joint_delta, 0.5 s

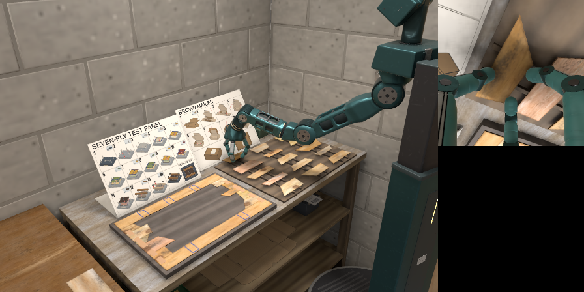R joints -36 48 59 -14 -69 -158, 587 331 47, 0 0 -100, -97 -25 0, 46, tips 0 -33 152, 27 16 151, -26 15 151. Torso joints 605. Base. Camera -765 1122 867, 80 -42 -44, -48 -88 -3

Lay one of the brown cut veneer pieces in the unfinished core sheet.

R501517532507450487485t500502500i499499500m501499499
